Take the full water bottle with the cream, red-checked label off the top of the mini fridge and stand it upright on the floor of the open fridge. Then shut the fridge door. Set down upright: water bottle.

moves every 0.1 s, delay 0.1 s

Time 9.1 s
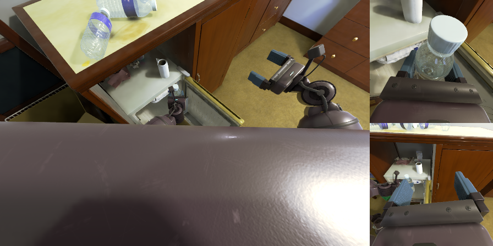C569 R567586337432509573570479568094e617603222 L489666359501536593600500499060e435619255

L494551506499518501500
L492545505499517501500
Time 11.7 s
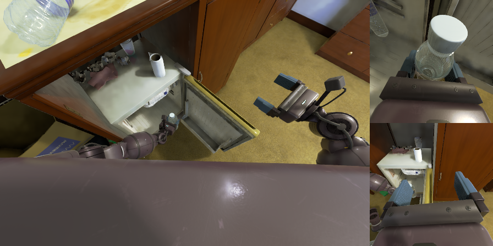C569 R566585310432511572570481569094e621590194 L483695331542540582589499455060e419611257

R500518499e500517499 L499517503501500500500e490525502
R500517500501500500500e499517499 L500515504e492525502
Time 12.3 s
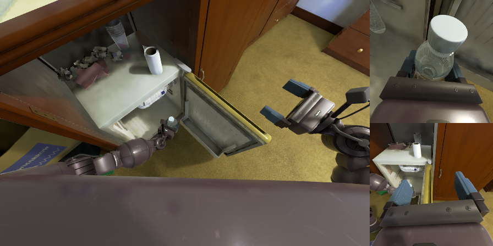C569 R566578299432510573570479568094e621584183 L482688322542538583589500455060e412611247

R499498499 L500496503
hold
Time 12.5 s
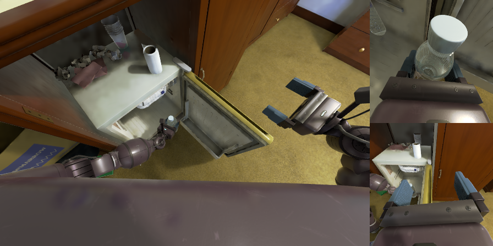C569 R565577299432509573570478568094e621584183 L482686324542536583589500455060e412610248

hold
hold
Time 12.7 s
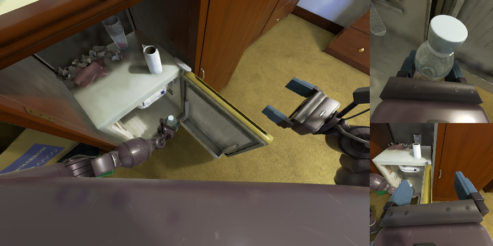C569 R565577299432509573570478568094e621584183 L482687324542537583589500455060e412610248

L497501507500495500500
L493503516501490500500
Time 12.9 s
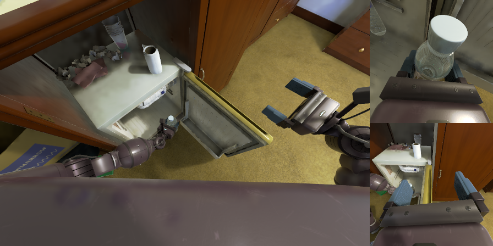C569 R565577299432509573570478568094e621584183 L482687324542537583589500455060e412611248

L488503526501485500500
R500500500 L483502532500482500500
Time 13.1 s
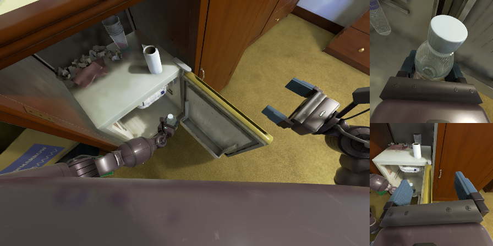C569 R565577299432509573570479568094e621584183 L480688328534536587593500463060e415611248

L478500534499480500500
L474500532500479500500
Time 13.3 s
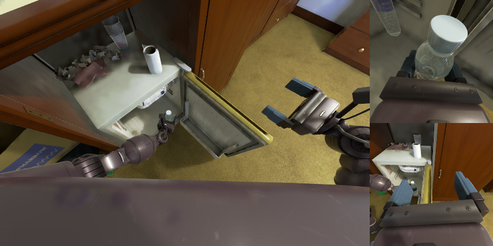C569 R565577299432509573570479568094e621584183 L477688335523536591597500476060e419612249

L469498529500479500500
L467497526500479500500
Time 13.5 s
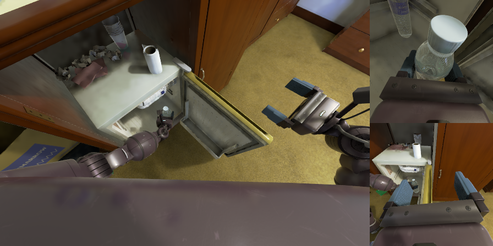C569 R565577299432509573570479568094e621584183 L471688342509536593600500490060e424613251

L464497520499479500500
L464496515500480500500
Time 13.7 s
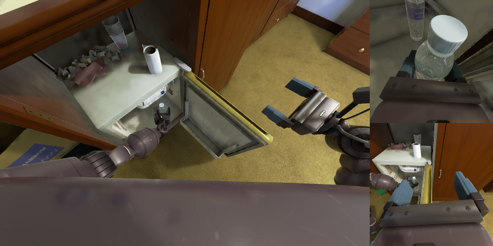C569 R565577299432509573570479568094e621584183 L464688347495536593600500505060e427613253

L464496509500480500500
L464497504500479500500
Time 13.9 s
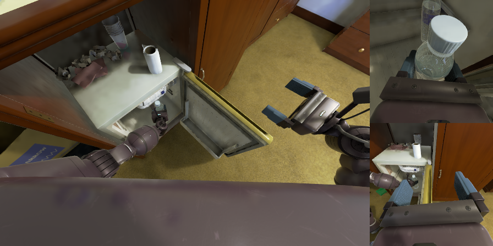C569 R565577299432509573570479568094e621584183 L457687350482536591598500519060e429613254

L467499498500479500500
L469500494500480500500
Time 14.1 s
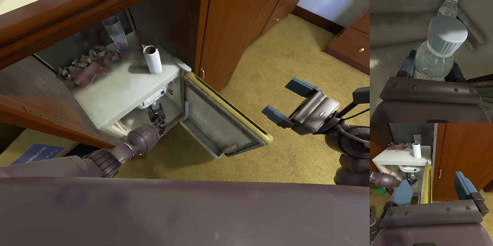C569 R565577299432509573570479568094e621584183 L450687351468537588594500534060e430613254

L469501491500480500500
L471501490500480500500
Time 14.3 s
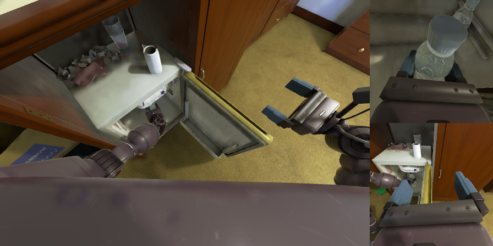C569 R565577299432509573570479568094e621584183 L441687349454537581587501550060e433613254

L475502489501480500500
L477503489501482500500e506498509
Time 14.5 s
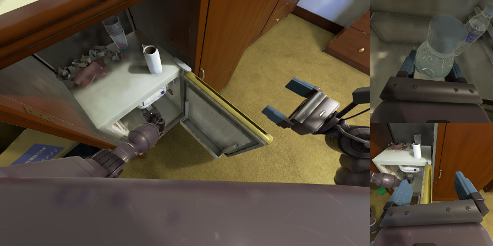C569 R565577299432509573570479568094e621584183 L437687347445537575581501559060e434613254

L480504491500485500500
L482504495500488500500
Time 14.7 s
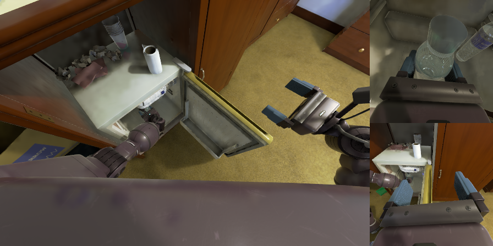C569 R565577299432509573570479568094e621584183 L432688345435536566571501570060e436612257

L485506501500493500500
L487509508
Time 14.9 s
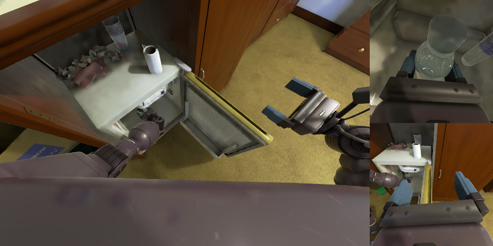C569 R565577299432509573570479568094e621584183 L428690344431536562567500574060e437611260

L491510508
L497509504
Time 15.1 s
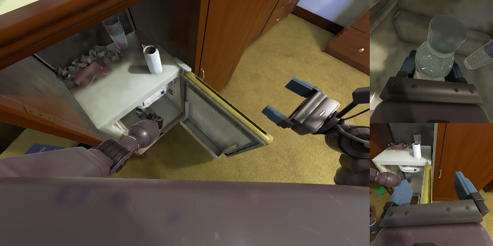C569 R565577299432510573570479568094e621584183 L426692346431536562567501574060e438610262

L500505500
L500502500
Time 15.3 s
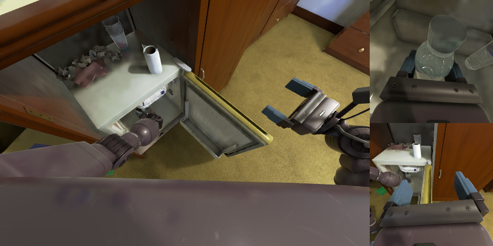C569 R565577299432509573570479568094e621584184 L426693347431536562567501574060e441609267

hold
hold
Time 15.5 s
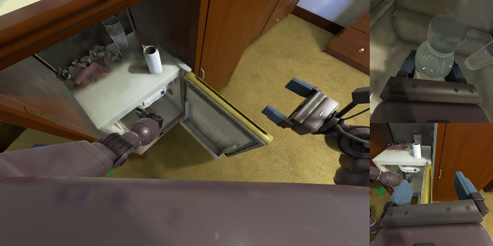C569 R565578299432509573570479568094e621584184 L426693347431536562567501574060e441608268

L500500500
hold
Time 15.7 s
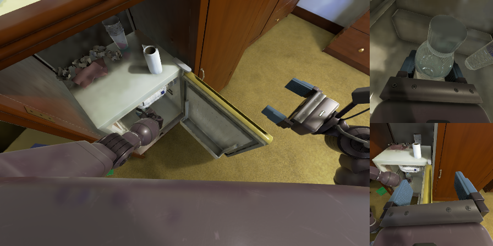C569 R565578299432510573570479568094e621584183 L426693347431536562567501574060e441609267

hold
hold
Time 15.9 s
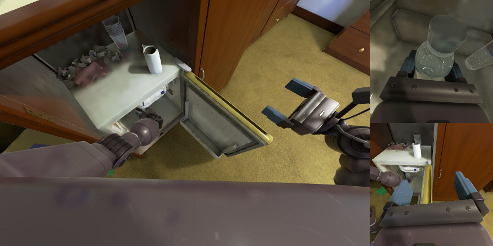C569 R565577299432510573570479568094e621584183 L426693347431536562567501574060e441609267

L500499500
hold
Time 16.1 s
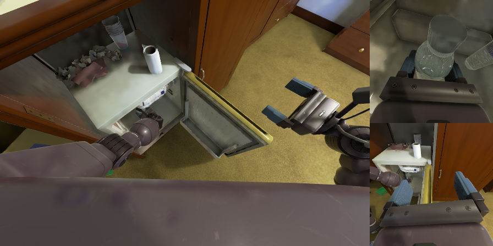C569 R565577299432509573570479568094e621584183 L426693347431536562567501574060e441609267

hold
hold
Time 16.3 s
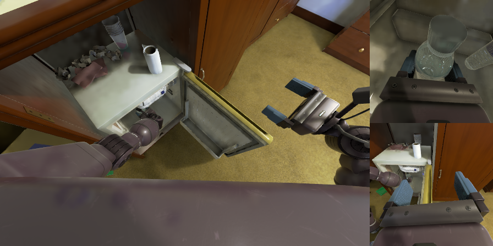C569 R565577299432509573570479568094e621584183 L426693347431536562567501574060e440609266

L500499500500500500534
L500500500
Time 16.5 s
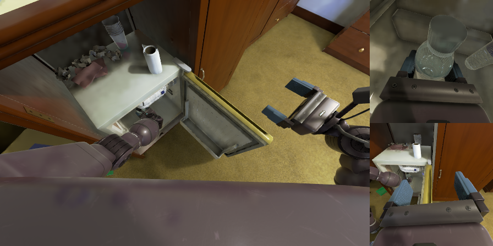C569 R565577299432509573570479568094e621584183 L426693347431536562567501574060e440609266

hold
hold
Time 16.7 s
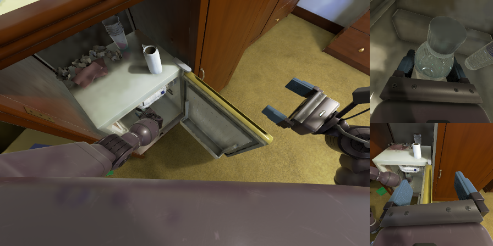C569 R565577299432509573570479568094e621584184 L426693347431536562567500574083e441609267

hold
hold
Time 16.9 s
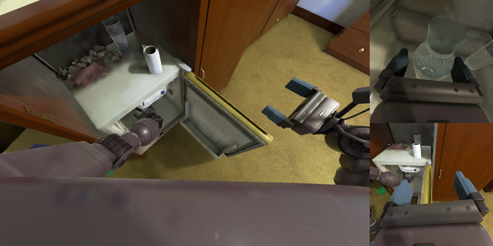C569 R565577299432509573570479568094e621584183 L426693347431536562567501574094e441609267

hold
L506501495
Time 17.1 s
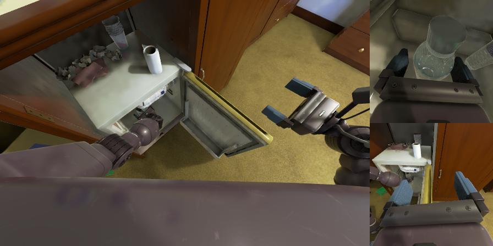C569 R565577299432509573570479568094e621584183 L426693347431536562567501574094e441609267

L515503486
L526503478501501499500
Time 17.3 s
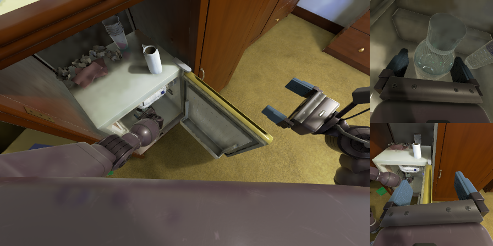C569 R565577299432509573570479568094e621584183 L428693345431536562567501574094e441609266

L535501474501502500500
L538500483503507500500
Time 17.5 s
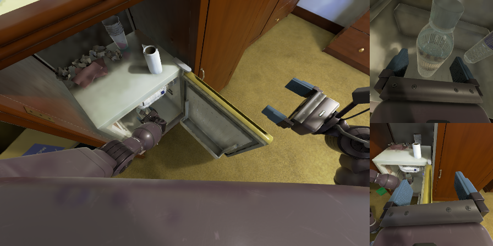C569 R565577299432510573570479568094e621584183 L433694340432536563568499574094e441611262

R500500500500500500460 L534500500505513500500
R501503502499500500460 L527500511506517499500
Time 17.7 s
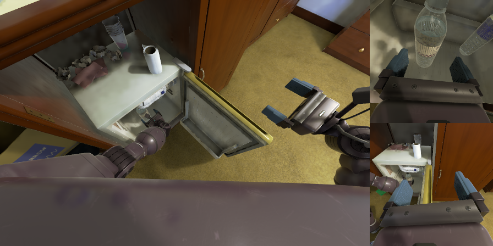C569 R565577299432509573570479568094e621584183 L443694338437534570574497567094e444612257

R502507503496500499460 L523499513506519499500
R502512505493499497500 L522498511506519499500
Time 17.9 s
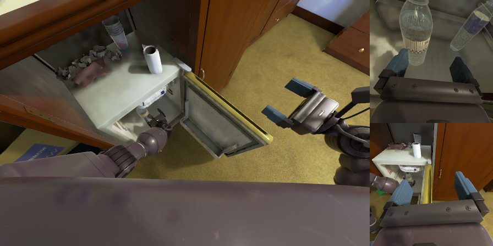C569 R566578300432510573570479568093e621584184 L447694340445532577580495560094e444612258

R503516507491499496460 L522496510506519499500
R503519509489499496460 L523494508506519499500
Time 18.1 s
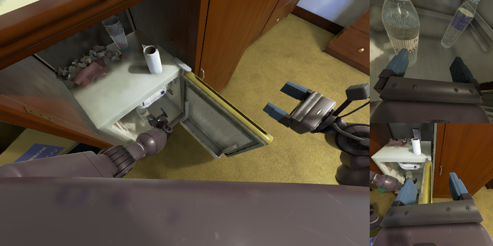C569 R566581301432516571569481570065e624583185 L451693342456529585587492548094e443612258

R504519509488499495460 L523492504506520499500
R503519508489499495460 L524489500505520499500
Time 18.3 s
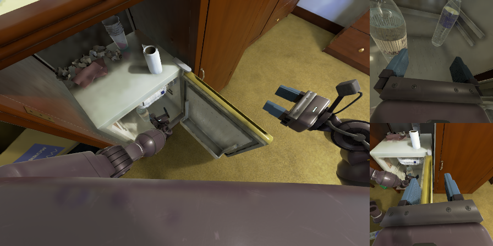C569 R567585303432523569568485572051e627581189 L456692344468526591593489536094e441612258

R503519508489500495460 L524485496504519499500
R502518508489500495470 L526478493504519498500e465500489
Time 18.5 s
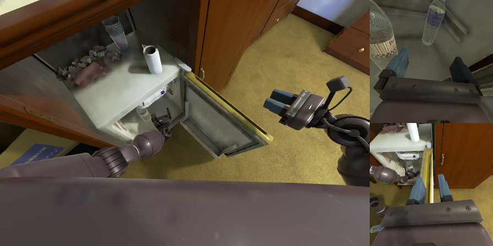C569 R567589304432531567567489573022e630579192 L461690343481523596597488522094e437613256

R502518508488500495500 L529472489504520498500
R502518507488500495500 L529465485503520499500
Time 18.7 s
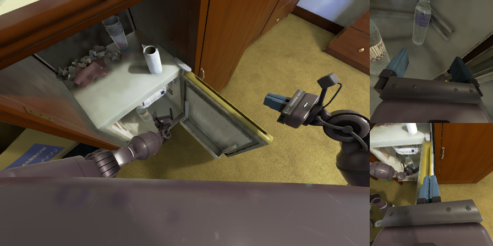C569 R568593306433539564567492574000e632578196 L466685342495520598599486508094e430613254

R502518507489500495500 L529458481502518500500
R501517507489500495500 L526453480502516500500
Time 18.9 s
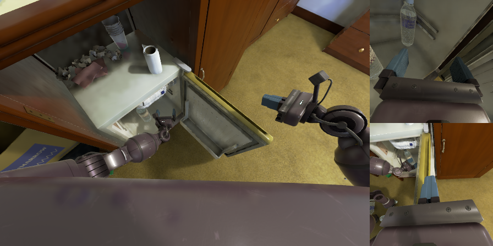C569 R568597307435546560566497575000e633578200 L473677338508519598599485494094e422612251

R501517507489500495500 L524451480502515500500
R501517507488501494500 L520449480501513500500
